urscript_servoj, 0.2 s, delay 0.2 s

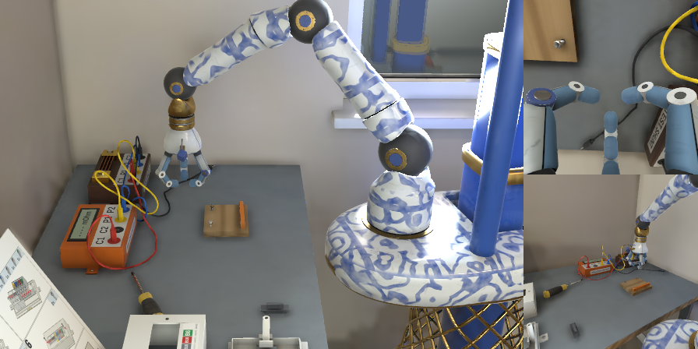R joints 45 37 19 90 -14 55 17, 494 -268 53, 0 0 -100, 78 -62 0, 31, tips 0 -23 132, 20 12 132, -20 12 133. Torso joints 455. Base. Camera 690 1273 833, -22 -87 -44, -97 24 1
servoj([0.7923, 0.6527, 0.3385, 1.5745, -0.2451, 0.9558, 0.2976])
rq_move(200)
set_thumb([0.000, -0.023, 0.132])
set_index([0.020, 0.012, 0.132])
set_middle([-0.020, 0.012, 0.133])
set_torso([0.455])
set_base([0.000, 0.000, 0.0000])

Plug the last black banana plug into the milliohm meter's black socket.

servoj([0.9132, 0.7412, 0.2686, 1.4151, -0.2145, 1.0174, 0.2932])
rq_move(199)
set_middle([-0.021, 0.012, 0.133])
set_base([0.000, 0.000, 0.0002])
